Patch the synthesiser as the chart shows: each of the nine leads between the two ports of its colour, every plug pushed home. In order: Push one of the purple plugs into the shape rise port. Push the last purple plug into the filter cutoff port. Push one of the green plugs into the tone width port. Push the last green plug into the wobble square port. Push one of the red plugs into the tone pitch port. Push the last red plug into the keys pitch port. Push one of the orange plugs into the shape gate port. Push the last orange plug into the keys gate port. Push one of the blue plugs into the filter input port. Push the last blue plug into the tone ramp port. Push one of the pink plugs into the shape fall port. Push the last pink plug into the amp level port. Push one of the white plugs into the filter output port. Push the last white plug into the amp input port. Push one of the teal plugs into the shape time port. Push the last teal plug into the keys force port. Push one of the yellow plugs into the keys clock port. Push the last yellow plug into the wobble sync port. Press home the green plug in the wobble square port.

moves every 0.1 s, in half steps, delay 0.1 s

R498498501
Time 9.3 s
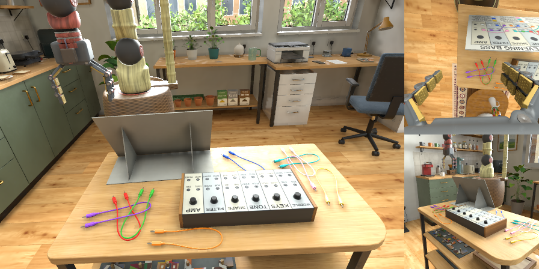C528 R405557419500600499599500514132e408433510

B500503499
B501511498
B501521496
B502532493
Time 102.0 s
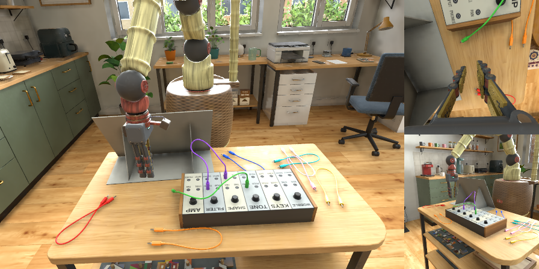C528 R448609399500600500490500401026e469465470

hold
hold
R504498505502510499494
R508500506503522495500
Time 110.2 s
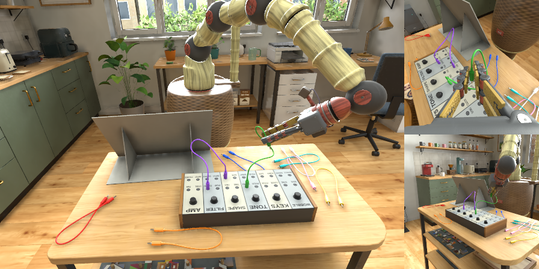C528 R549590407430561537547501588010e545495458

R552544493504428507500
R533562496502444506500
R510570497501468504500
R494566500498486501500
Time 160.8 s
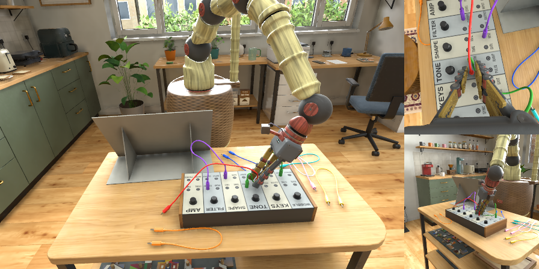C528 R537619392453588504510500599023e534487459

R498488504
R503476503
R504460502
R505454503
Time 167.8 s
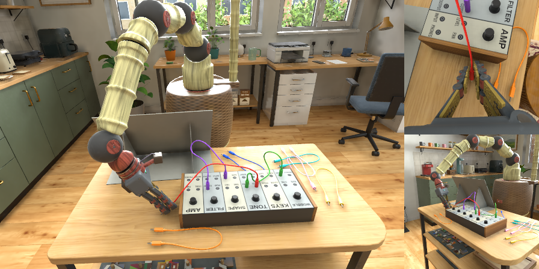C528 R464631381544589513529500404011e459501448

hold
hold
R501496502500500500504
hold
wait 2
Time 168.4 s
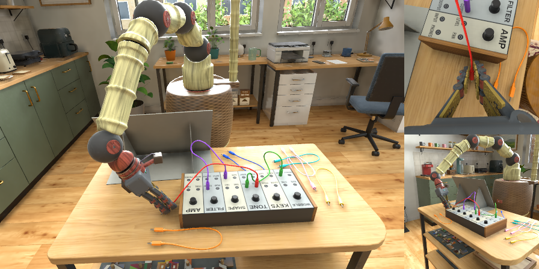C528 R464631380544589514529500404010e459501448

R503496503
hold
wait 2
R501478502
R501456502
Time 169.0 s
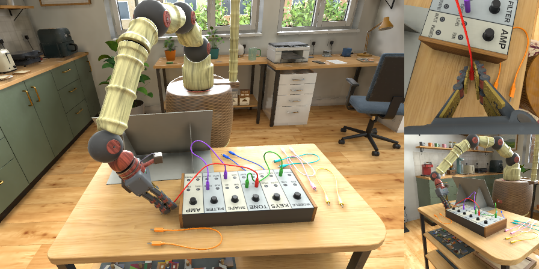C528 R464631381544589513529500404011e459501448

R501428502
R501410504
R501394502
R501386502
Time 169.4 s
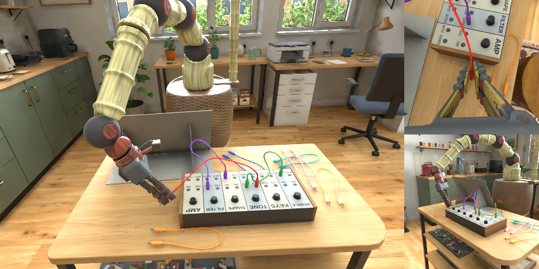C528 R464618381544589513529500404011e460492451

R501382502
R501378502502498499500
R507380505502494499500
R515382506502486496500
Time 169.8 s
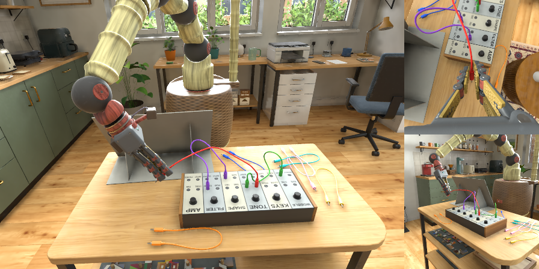C528 R464595381544589513529500404011e462478458

R537398513503462495500
R559422521505438490500
R579456525509420489500
R586482524511412491500
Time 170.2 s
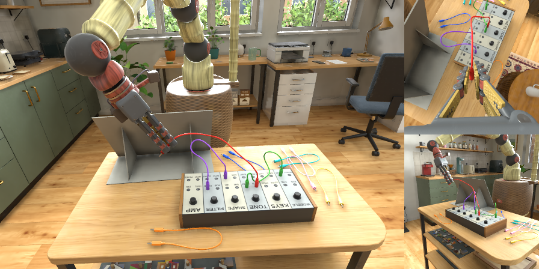C528 R471574383542587525552499414011e468471459

R586496521512408492500
R585496520512410492500
R585494520513410494500
R585494517515410496500
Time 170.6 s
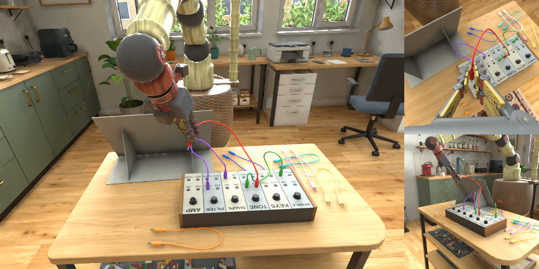C528 R486572387525583550589500455011e483479450

R585496514516410500500
R586496511514410504500
R589496509512410505500
R590498510512410505500
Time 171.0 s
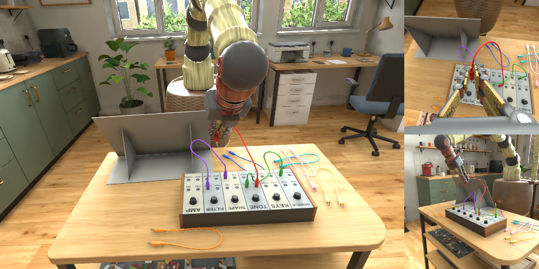C528 R506571390482576563596500527011e505485447

R590506510511412507500
R590520508508412509500
R587542507506416510500
R583562506505420509500
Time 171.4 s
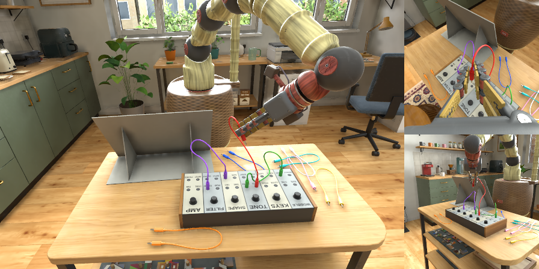C528 R523572391447570548567500575011e529486453

R572580507504430507500
R558586506501442507500
R536586506498458504500
R519584504498472501500
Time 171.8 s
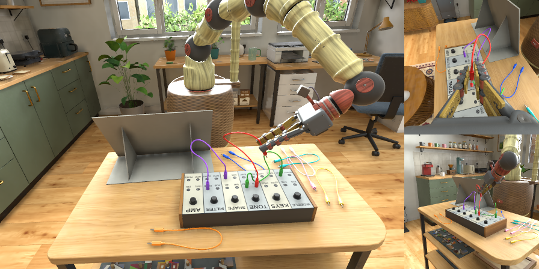C528 R542589392423563511514500599011e546490461

R503576503500484500500
R493568504500492500500
R488554502
R488540502
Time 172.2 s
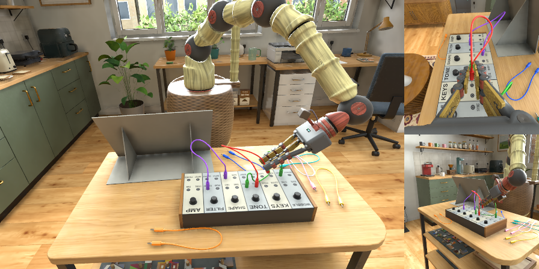C528 R545605392421561499499500600011e551498461

R491520502
R495504504
hold
hold
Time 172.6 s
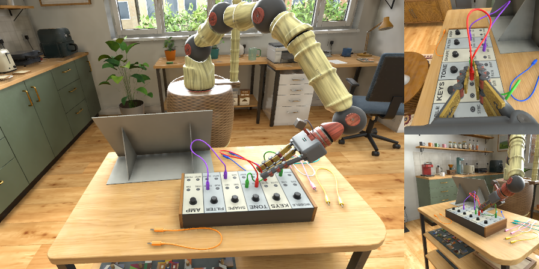C528 R543611392421561499499500600011e551501460

hold
hold
R496498501
R493496501
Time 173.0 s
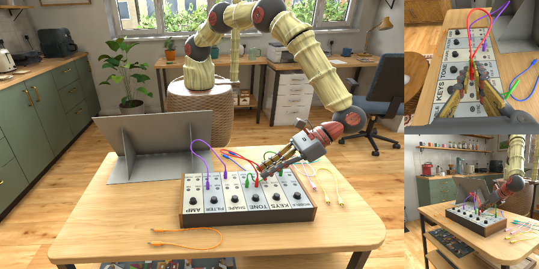C528 R543611393421562499499500600011e551501460

hold
hold
hold
R498504501
R498512501
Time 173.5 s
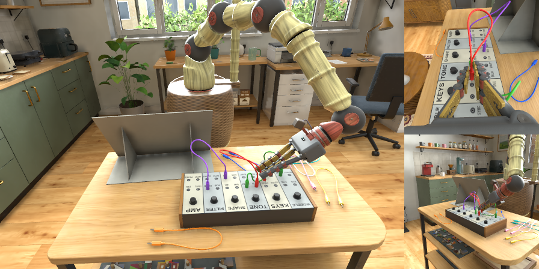C528 R543611392421562499499500600011e550501460

R498514501
R498510501
hold
R497500503
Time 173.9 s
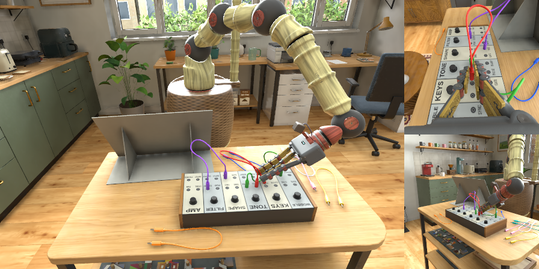C528 R543614392421562499499500600011e551504459

hold
hold
hold
R498498501
R498500501
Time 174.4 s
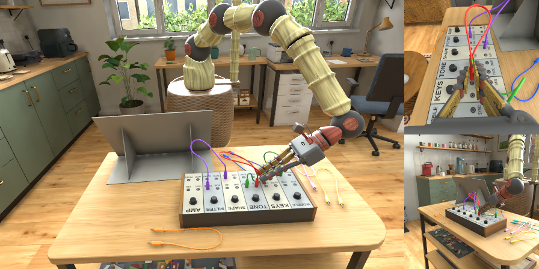C528 R543615392421562499499500600011e551504459

R500502503
R500502503
R501502502
R503502500499500496500
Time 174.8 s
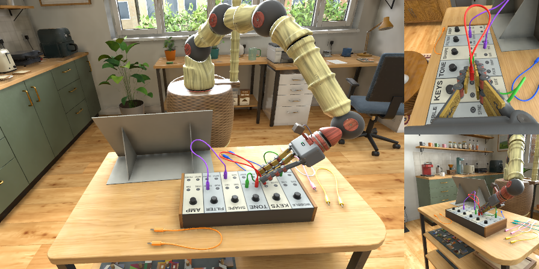C528 R543615392421561499499500600011e551505459

R504502502501500492500
R506504500500500484500
R506504500499500480500
R507504502499498477500
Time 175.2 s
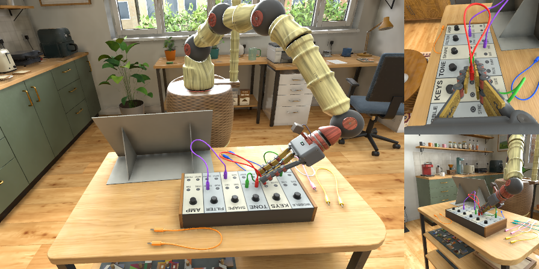C528 R543615392423564500499500600011e550503459

R508504501501498476500
R506504500501500476500
R503504500499502477500
R503502500498500476500
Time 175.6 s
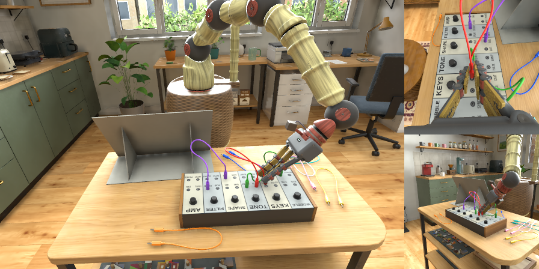C528 R544615392434575499498500600011e546496460

R504502502499500477500
R501502502499500477500
R498500501499500477500
R497496503499500477500
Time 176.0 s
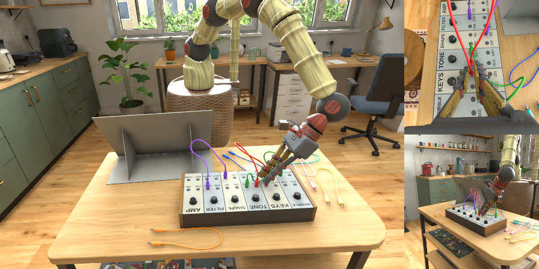C528 R545616392446584499499500600011e541489461

R497494503500500479500
R497494503500500487500
hold
hold
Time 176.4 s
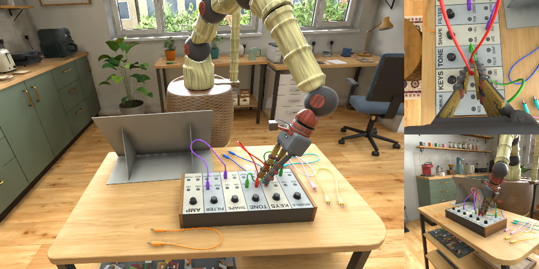C528 R545616392458591499499500600011e536484462

R500494503502500499490
R498498501
R497504503
R497510503
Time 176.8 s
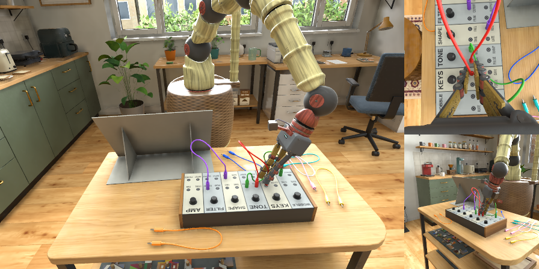C528 R545616392458591500499500600011e536483462

R497514503
R498514504498500501500
R498514504500500503500
R498516504500500503500
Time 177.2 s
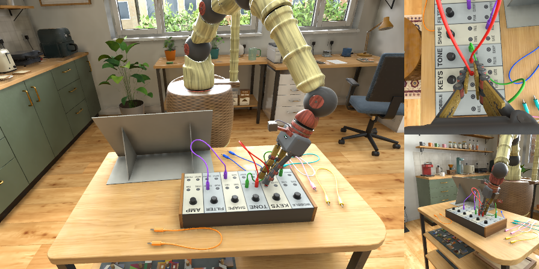C528 R545617392458591499499500600010e536485462

R498516504500500503500
R498512504500500503500
R498512504500500503500
hold
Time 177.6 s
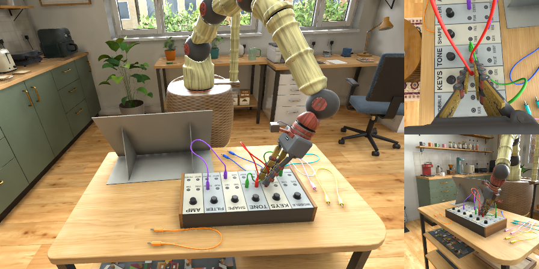C528 R545618392455589499499500600010e538486461

hold
R497504503500500500516
R495498504
R495496504
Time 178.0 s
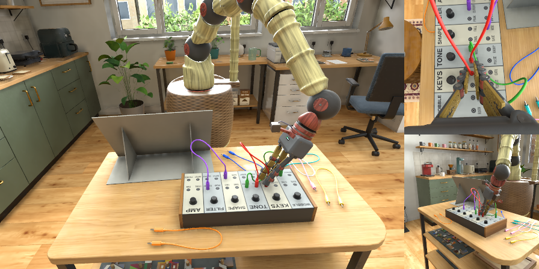C528 R545618392454589499499500600010e538487461

hold
hold
R500494506
R508494504
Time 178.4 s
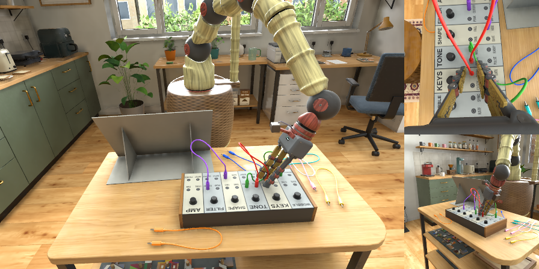C528 R545618392454589499499500600027e538486462

R520492502
R533490501
R537490503
R524490503
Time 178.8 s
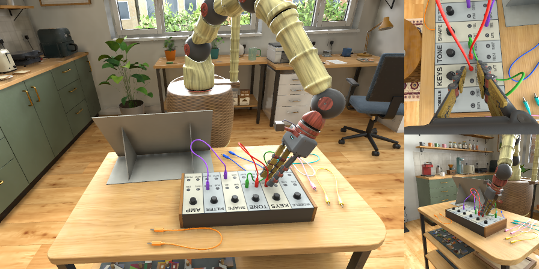C528 R549617392454589499499500600026e540487462

hold
hold
hold
R504480502
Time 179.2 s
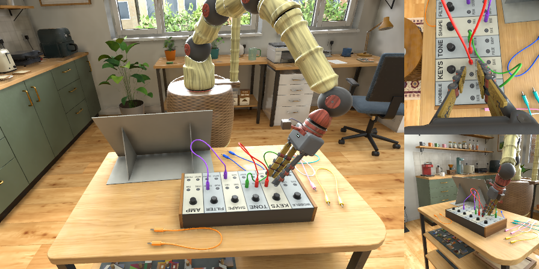C528 R552616392454589499499500600026e541487462

R511460501
R520430502
R523408502
R518388500
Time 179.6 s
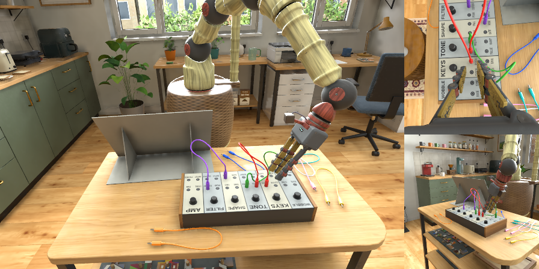C528 R555609392454589499499500600026e541483465

R508384501
R498382501502504499500
R487384498502512499500
R463398487500532494500
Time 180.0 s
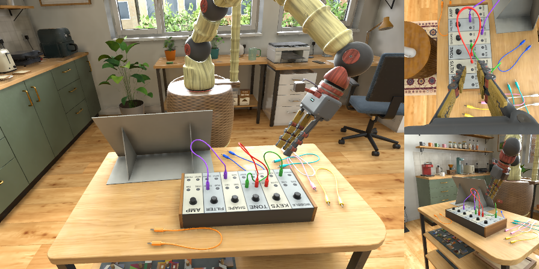C528 R557586392455589499499501600026e539472470

R437420478499556493500
R413454469499574490500
R403484466498584488500
R401498466494588490500
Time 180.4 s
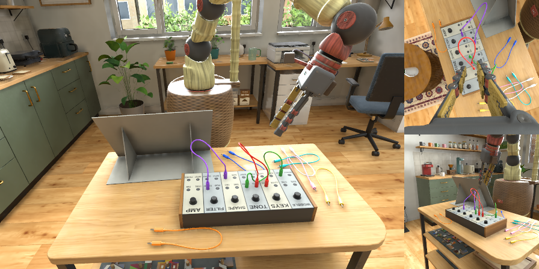C528 R546569388462592513534500594026e529468467

R402498468492590491500
R403496469491588492500
R405498471489588493500
R406500469487588498500
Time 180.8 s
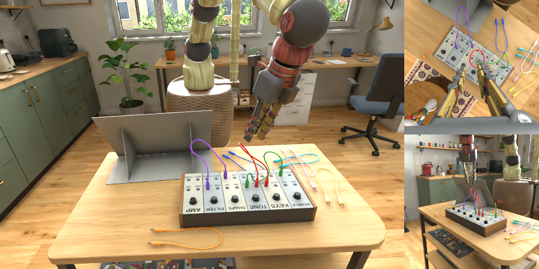C528 R526569380483595527584499554026e513470459

R406502467486588499500
R406516467487588500500
R408534468486586502500
R412556470487582503500
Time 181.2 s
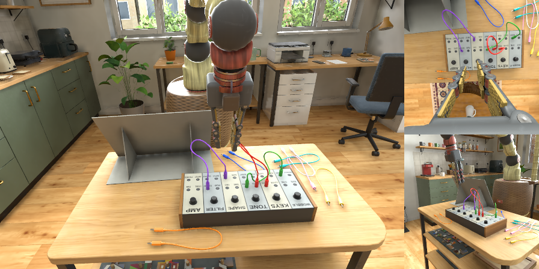C528 R506571372502597523600500493026e498470457

R419568472488578505500
R421576472491576508500
R424578472492574509500
R426578471491572511500
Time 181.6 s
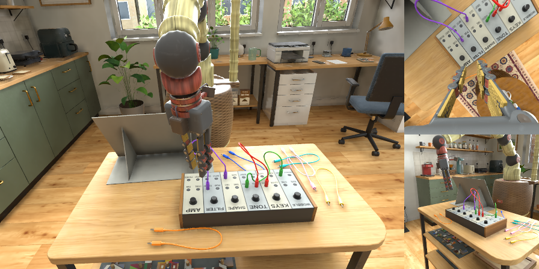C528 R489585365510599512579500438026e487474454

R426578471491572511500
R426578471492572512500
R426580471495572512500
R431580472498564513500
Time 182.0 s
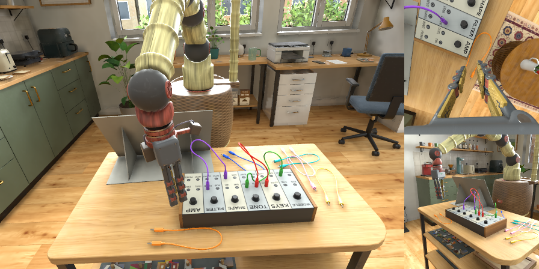C528 R473601359507600503536500407026e480483450

R442578475498554510500
R466566487498534507500
R486546496497516505500
R501520502
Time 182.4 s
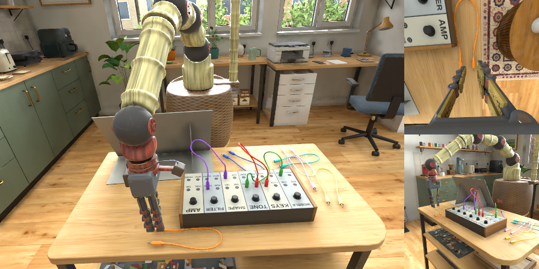C528 R460618353502600501497501400026e475496444

R504504505
R503498503
hold
hold
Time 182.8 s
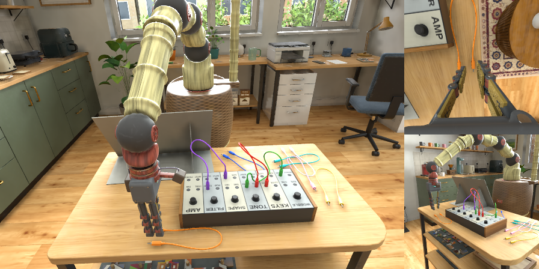C528 R460621353501600500495500400026e475498443

hold
hold
R503496503
hold
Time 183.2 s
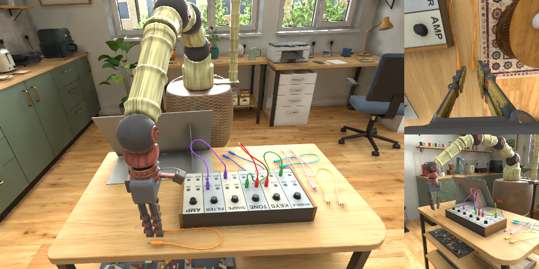C528 R460621353500600500496500400026e475498443

hold
hold
R503508503
R504520502
R507536499
